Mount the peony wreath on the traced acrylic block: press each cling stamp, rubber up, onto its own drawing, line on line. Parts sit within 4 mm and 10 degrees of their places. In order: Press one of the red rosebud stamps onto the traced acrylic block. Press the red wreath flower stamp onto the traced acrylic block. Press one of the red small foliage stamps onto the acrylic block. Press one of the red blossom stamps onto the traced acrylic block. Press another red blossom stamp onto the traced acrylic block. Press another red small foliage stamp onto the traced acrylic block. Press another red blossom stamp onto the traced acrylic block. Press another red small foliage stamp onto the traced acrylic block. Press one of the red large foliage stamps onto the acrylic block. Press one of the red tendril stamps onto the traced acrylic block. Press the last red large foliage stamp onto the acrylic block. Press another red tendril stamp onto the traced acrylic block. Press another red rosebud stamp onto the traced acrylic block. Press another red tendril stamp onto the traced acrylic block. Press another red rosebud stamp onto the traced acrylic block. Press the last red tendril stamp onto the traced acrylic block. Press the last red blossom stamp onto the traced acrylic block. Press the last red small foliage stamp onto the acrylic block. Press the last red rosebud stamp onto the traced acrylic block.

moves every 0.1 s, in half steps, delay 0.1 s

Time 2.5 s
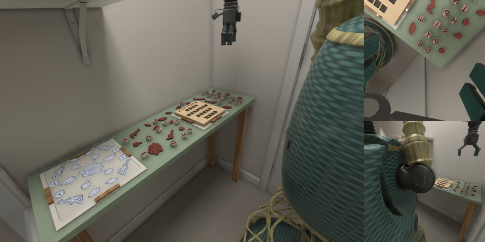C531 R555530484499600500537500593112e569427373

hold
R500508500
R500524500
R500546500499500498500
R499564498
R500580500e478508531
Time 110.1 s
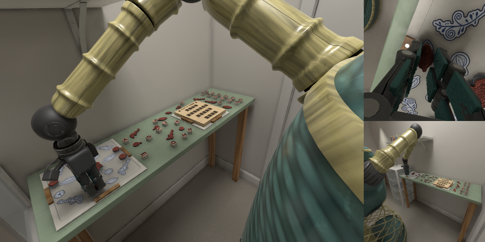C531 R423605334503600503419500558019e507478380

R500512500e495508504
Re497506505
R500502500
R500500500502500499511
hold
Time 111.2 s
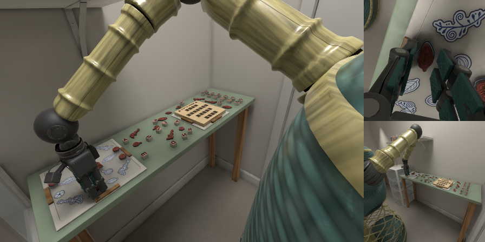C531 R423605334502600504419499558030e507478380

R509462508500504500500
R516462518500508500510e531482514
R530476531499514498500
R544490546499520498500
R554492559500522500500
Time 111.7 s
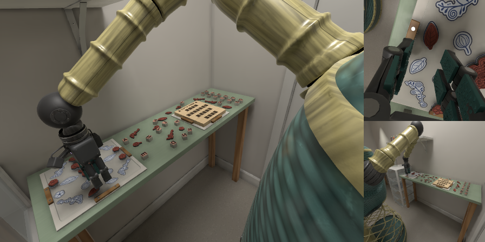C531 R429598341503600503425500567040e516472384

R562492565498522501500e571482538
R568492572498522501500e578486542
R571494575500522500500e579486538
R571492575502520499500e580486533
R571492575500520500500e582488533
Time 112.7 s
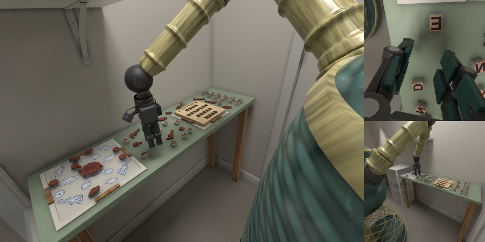C531 R468594381502600501459500591040e562466402

R572496577500520500500e585504520
R570498578502522499500e583506516
R571498575501522498500e582508512
R571498575501520498500e582510510
R572498577502522499500e581510508
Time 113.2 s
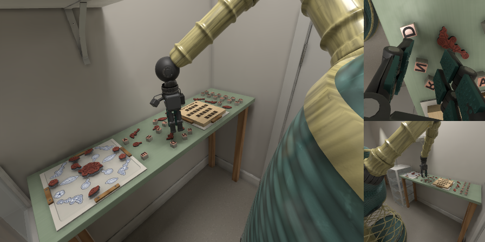C531 R488593403502600500478500597040e586468406

R572500577500522500500e579512507
R572500577500522500500e576516503
R570500578502522499500e573518502
R570502578502520499500e571520501
R572502577501520498500e566520498
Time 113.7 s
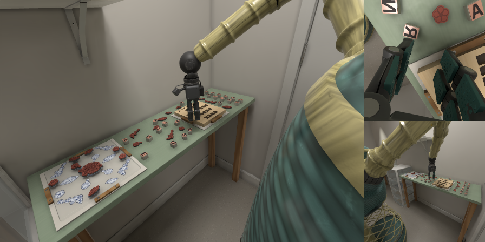C531 R508594424500600500498500600040e609474407

R572502577501522498500e563520497
R572502577502522499500e562520497
R572504577502522499500e557520496
R572504577502522499500e551522496
R572504579501522498500e548524495
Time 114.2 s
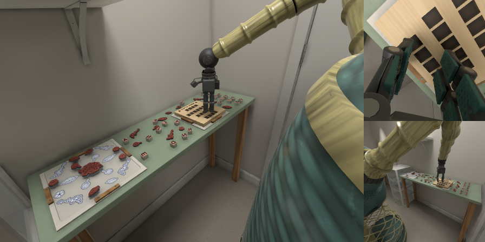C531 R528595444500600499519501598040e626481406

R572504579501522498500e545524496
R570506578502520499500e538522495
R566504573502520499500e532518497
R561504568502522499500e526516497
R551502556504520499500e518512497
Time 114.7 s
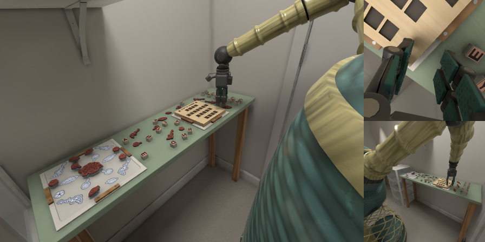C531 R547597465499600499539501592040e638488406

R542502544503518497500e512508499
R527498530501514498500
R514498519502508499500
R507498509502504499500
hold
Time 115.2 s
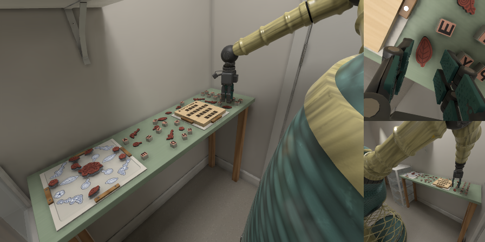C531 R554598472499600500548500587040e640489405

hold
hold
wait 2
R498498499
hold
R498498499
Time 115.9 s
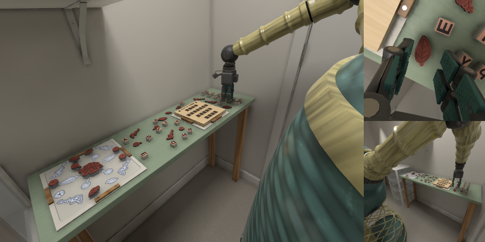C531 R554598472500600500549500587040e639489405

hold
R499498498
hold
R499506498
R499522498
R501534498500502500500
R501540498e495518512
R501536498
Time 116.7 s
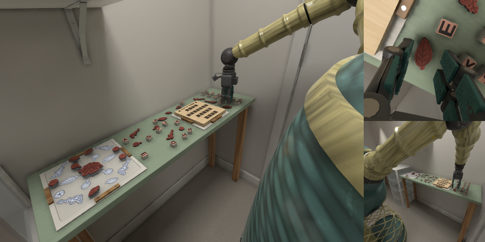C531 R554603472500600500549500587040e638491407

R499528498
R498518499
R499508498
R499502498
hold
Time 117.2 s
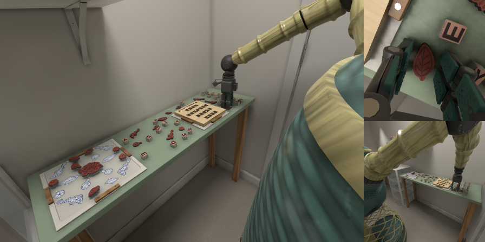C531 R554609472500600500549500587040e637493408

R499500498500500500460
hold
R500498500
hold
hold
